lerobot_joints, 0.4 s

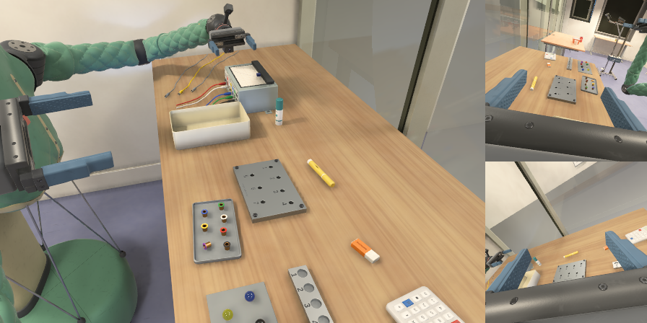R joints 26 46 45 134 -99 86 21, 517 -538 401, 93 36 -7, 33 -90 -27, 110. L joints 65 55 -51 109 -43 40 -52, 773 140 266, 18 -98 -7, -98 -18 -2, 110. Torso joints 485. Camera 668 -947 623, 8 80 -59, 99 -13 -4
{"right_j1.pos": 26.2, "right_j2.pos": 45.5, "right_j3.pos": 44.9, "right_j4.pos": 133.5, "right_j5.pos": -99.3, "right_j6.pos": 86.3, "right_j7.pos": 20.9, "right_grip.pos": 100, "left_j1.pos": 65.0, "left_j2.pos": 54.5, "left_j3.pos": -51.5, "left_j4.pos": 108.5, "left_j5.pos": -43.1, "left_j6.pos": 40.2, "left_j7.pos": -51.8, "left_grip.pos": 100, "t1.pos": 484.8}

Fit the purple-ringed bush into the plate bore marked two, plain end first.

{"right_j1.pos": 25.3, "right_j2.pos": 45.0, "right_j3.pos": 44.7, "right_j4.pos": 133.8, "right_j5.pos": -99.3, "right_j6.pos": 86.4, "right_j7.pos": 19.9, "right_grip.pos": 88, "left_j1.pos": 65.1, "left_j2.pos": 54.5, "left_j3.pos": -51.5, "left_j4.pos": 108.5, "left_j5.pos": -43.1, "left_j6.pos": 40.3, "left_j7.pos": -51.7, "left_grip.pos": 100, "t1.pos": 484.7}
